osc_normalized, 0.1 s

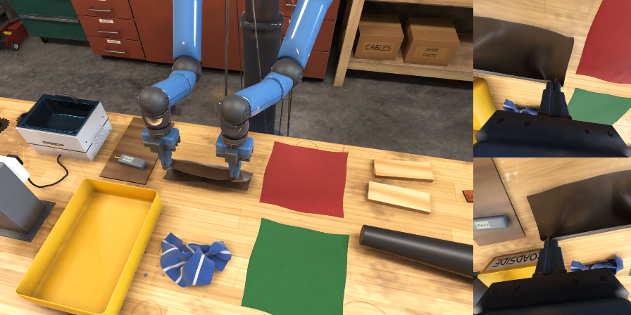R 599 -211 1003, 11 -2 -99, 9 100 -1, 2. L 612 3 1005, 13 -1 -99, 9 100 0, 2. Camera 1181 131 1799, -61 -13 -78, -16 99 -4

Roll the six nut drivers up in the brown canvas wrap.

[0.054, -0.005, -0.049, 0.004, 0.058, 0.000, 1.00, 0.050, -0.007, -0.050, 0.007, 0.057, 0.001, 1.00]
